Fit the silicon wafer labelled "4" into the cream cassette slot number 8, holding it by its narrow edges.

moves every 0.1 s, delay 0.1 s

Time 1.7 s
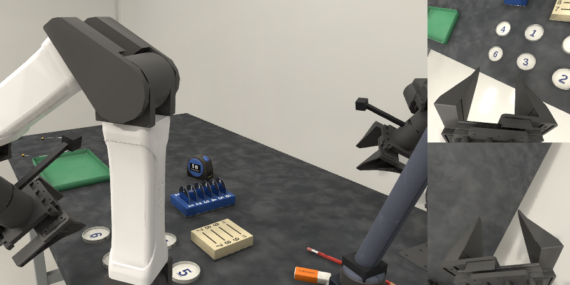C518 R589586483462579548521457588075 L440588411520575563571533437075

hold
L505496504501507504500
L512491511502518511500
L522487521504532518500
L530487529506542524500
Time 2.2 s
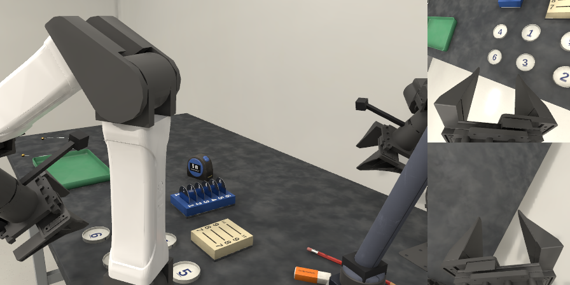C518 R589586483462579548521457588075 L443587413524576561559539429075

L535490533507547526500
L538494534508548527500
L538496534510549526500
L538498535511549525500
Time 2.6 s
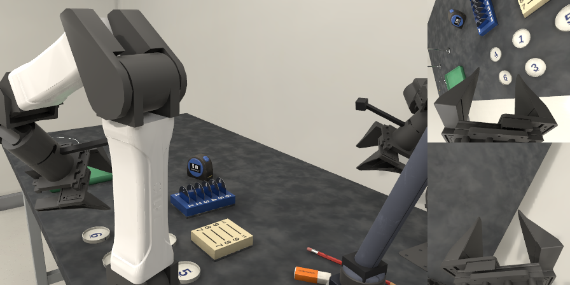C518 R589586483462579548521457588075 L454583424531579553503555416075

L537499537512550524500
L537500538513550524500
L537501538515550523500
L538502538516550522500
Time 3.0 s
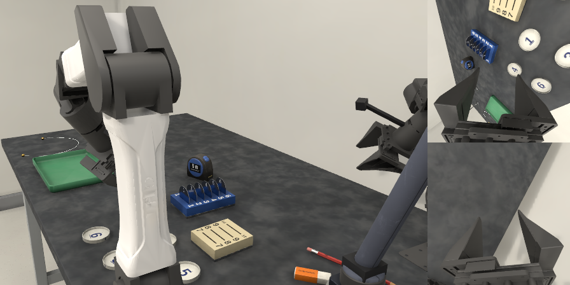C518 R589586483462579548521457588075 L470582437538583542433556451075

L537503538517550521500
L537504540518551520500
L538505539518550519500
L538507539518550518500
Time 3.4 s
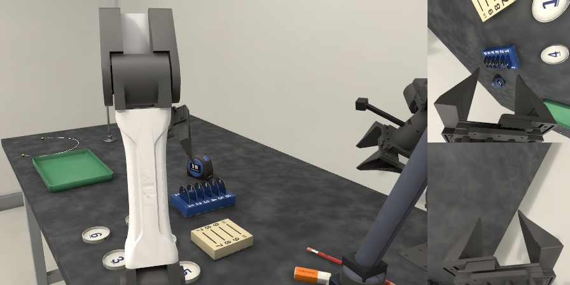C518 R589586483462579548521457588075 L484583451541585534409538515075

L537510535518548517500
L534512532517545515500
L527514525514538512500
L519515519511529509500
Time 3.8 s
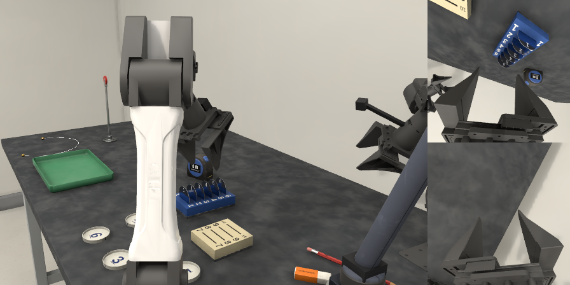C518 R589586483462579548521457588075 L496586463542586528430511571075

L512513513508519506500
L505508509
L501505505502504502500
hold
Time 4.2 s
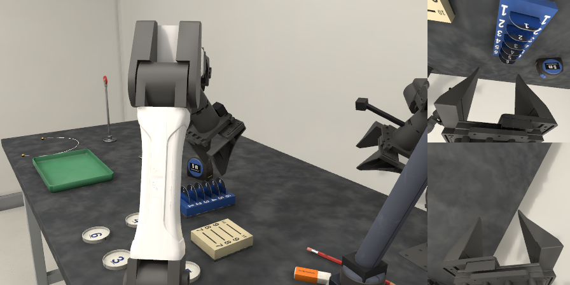C518 R589586483462579548521457588075 L500589466543586527446501584075

L500506502500501501500
hold
hold
L500506501
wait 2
L493512507500499502500
L487518513500498503500
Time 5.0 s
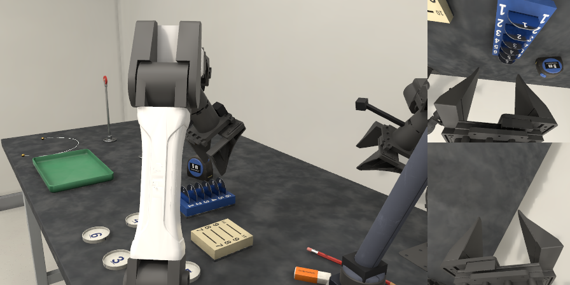C518 R589586483462579548521457588075 L500589467543586527447500585075

L486524515500498504500
L486525514499498503500
L489524511499499503500
L492523508498500502493
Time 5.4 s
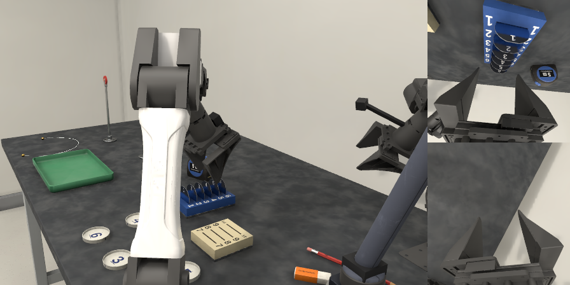C518 R589586483462579548521457588075 L496596470540588527445500583075

L495522506497500501500
L496521504497500501487
L497518504498500501500
L497513505
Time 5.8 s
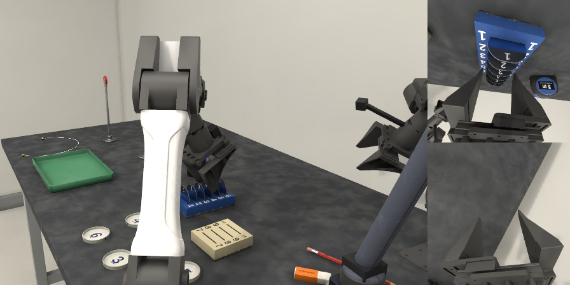C518 R589586483462579548521457588075 L495603471539589523445503583060

L497510504
hold
L497506501499500501500
L497507500
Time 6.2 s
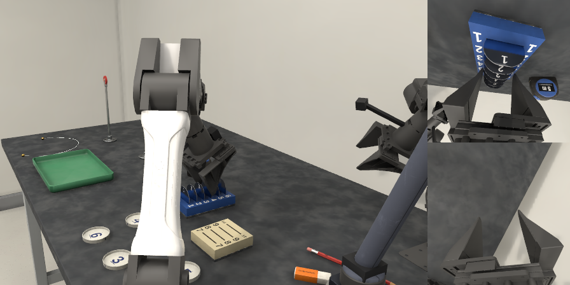C518 R589586483462579548521457588075 L495604472539589523445502583060

hold
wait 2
L499502496498500500500
L501499491
L500499491498500500500
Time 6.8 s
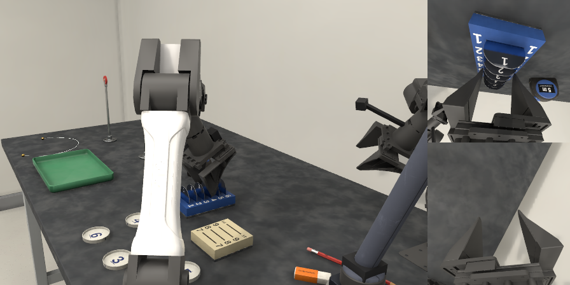C518 R589586483462579548521457588075 L495605471539589523445503583060

L499498493
L501495496500500500497
L500495498500500500496
hold
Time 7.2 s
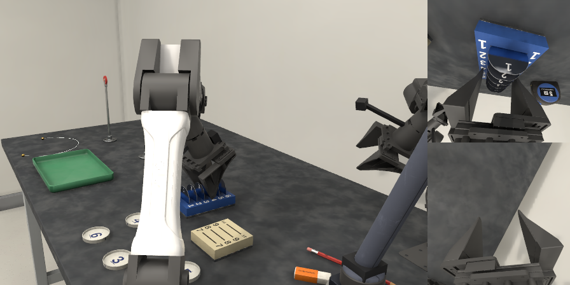C518 R589586483462579548521457588075 L496606470539590521445505583057

L501494498500500500497
hold
L499494498501500500497
hold
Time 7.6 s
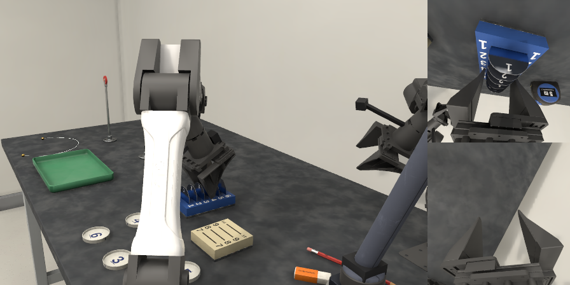C518 R589586483462579548521457588075 L496606470539590520445505583053

L501495497500500500497
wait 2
L500494498500500500496
L500495498500500500509
L500494498
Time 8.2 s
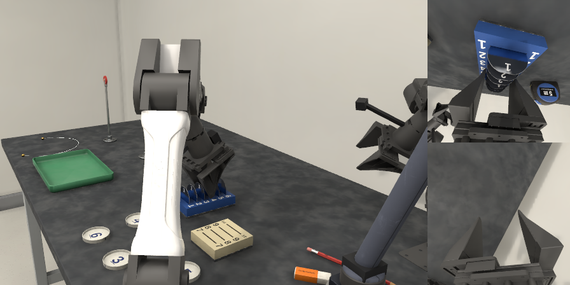C518 R589586483462579548521457588075 L496606470538590521445505583050

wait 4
L501491500501500500500
L501486501502500500500
L500483502
L500481502
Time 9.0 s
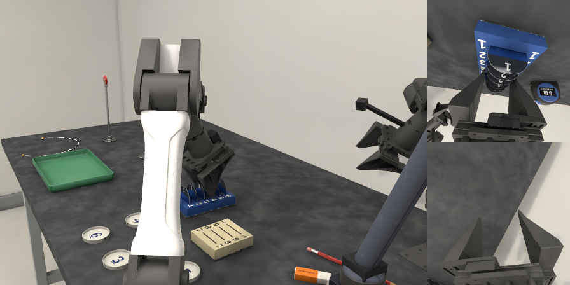C518 R589586483462579548521457588075 L496606470538590521445504583050

L501478501
L500476501
L501473499
L504471494
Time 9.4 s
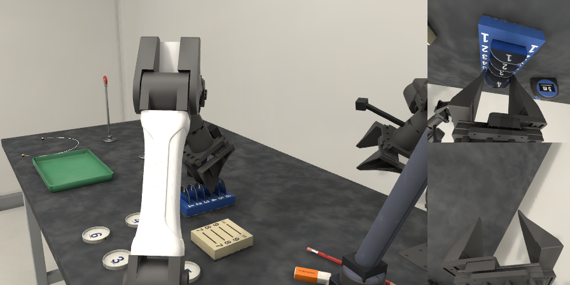C518 R589586483462579548521457588075 L495602469538590520445505583050

L504472482503499500500
L506474470503498500500
L508480455
L508486446501498500500
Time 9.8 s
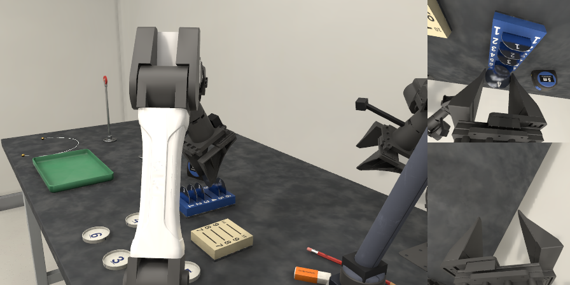C518 R589586483462579548521457588075 L496594464538590522444503583050

L508494441501498500500
L507500441501497501500
L507505445501498501500
L506509449502498501500
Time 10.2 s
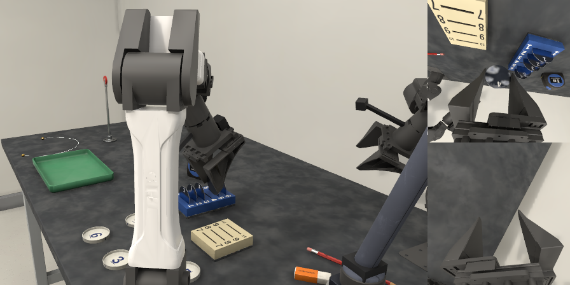C518 R589586483462579548521457588075 L500591444538589524443503582050

L505513457
L504515466501498500500
L503515478
L501513487
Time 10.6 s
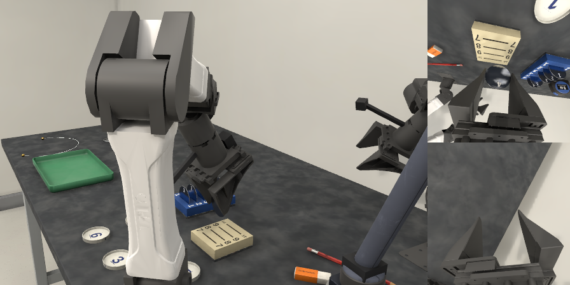C518 R589586483462579548521457588075 L502596428538589526442501581050

L500509494
L500505496
hold
hold
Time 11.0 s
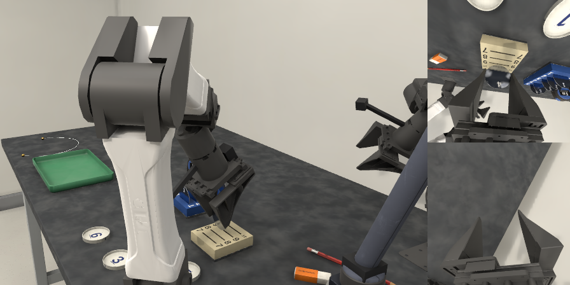C518 R589586483462579548521457588075 L502600424538589526441502581050

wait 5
L498504499499498501500
L496508498497498502500
L497510498496498502500
L498511498495499502500
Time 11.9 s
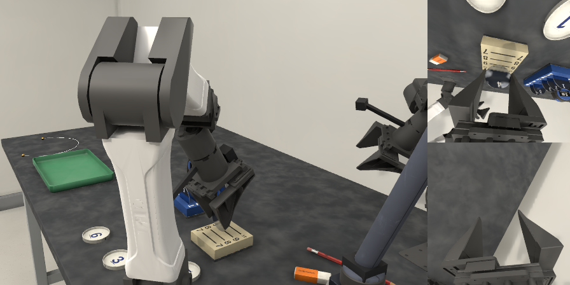C518 R589586483462579548521457588075 L501600424537589525440502580050

L498510498
L499508498497499501500
L499506499498499501500
L498506499
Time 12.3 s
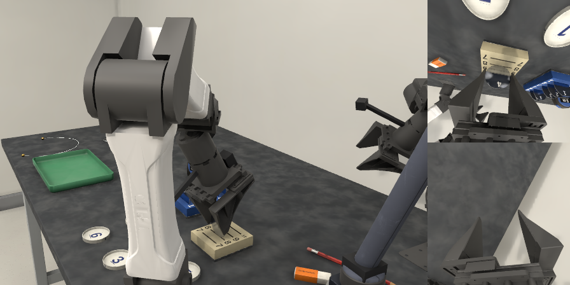C518 R589586483462579548521457588075 L501603423536591522440504580050

L498505499498499501500
L499504498
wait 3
L498505500500500501500
L497507501502500502500
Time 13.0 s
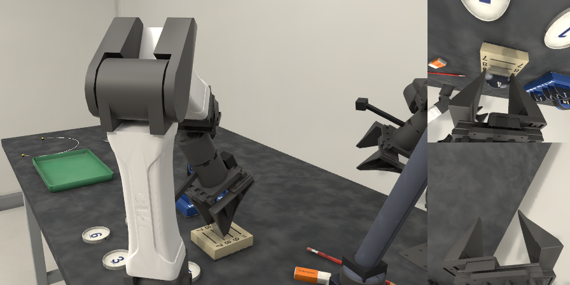C518 R589586483462579548521457588075 L501603423536591521440505580050

L497510501
L497511499
L499510499
L498509499
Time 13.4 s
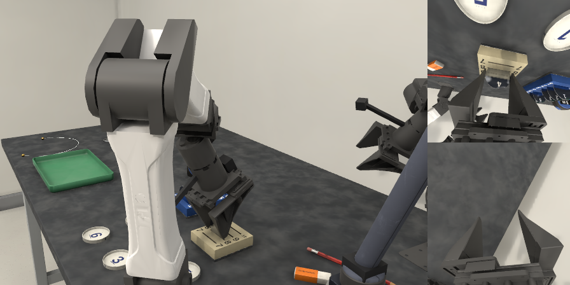C518 R589586483462579548521457588075 L501605424535591523440503580050

hold
hold
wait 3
L499502500500500501510
L499500501501500500511
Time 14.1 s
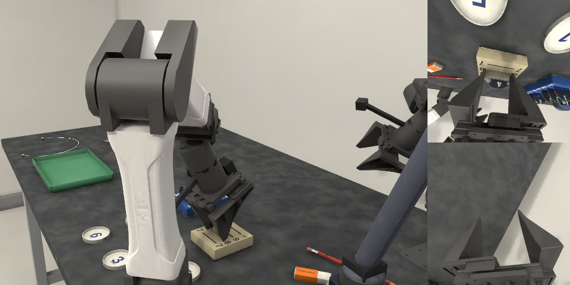C518 R589586483462579548521457588075 L501606424535591523440503580050

L499500501
L500498501501500500508
L499493501
L499484501501500500506
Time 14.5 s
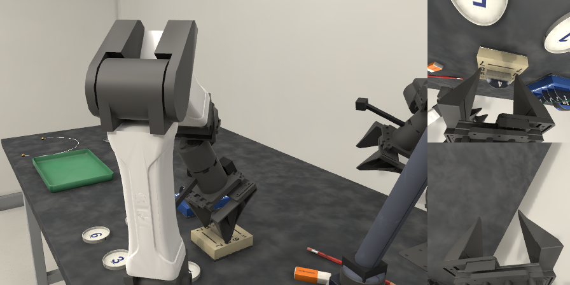C518 R589586483462579548521457588075 L501606424535591523440503580069

L497471500
L494459500
L491453498
L490453495502501499500
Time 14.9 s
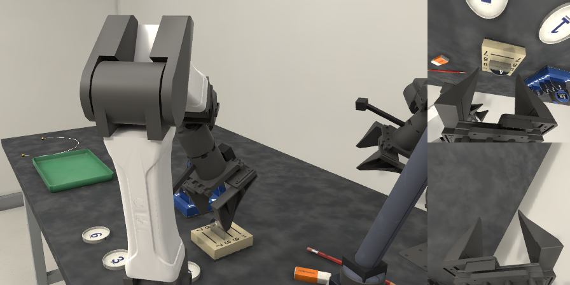C518 R589586483462579548521457588075 L499597423535591523440503580075

L492459494
L494466495
L497477497
hold
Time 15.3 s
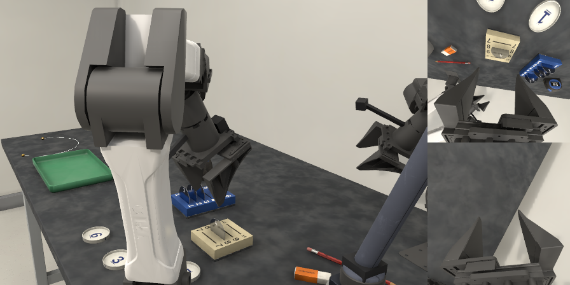C518 R589586483462579548521457588075 L496584421535591523440503580075

hold
L500494500
hold
hold
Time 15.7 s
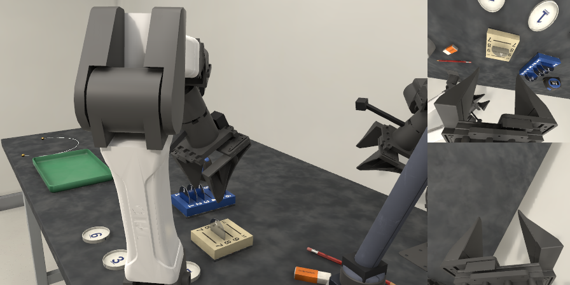C518 R589586483462579548521457588075 L496583421535591523440503580075

hold
hold
hold
hold
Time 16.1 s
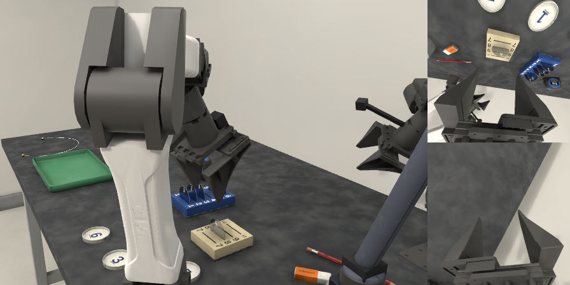C518 R589586483462579548521457588075 L496583421535591523440503580075

done
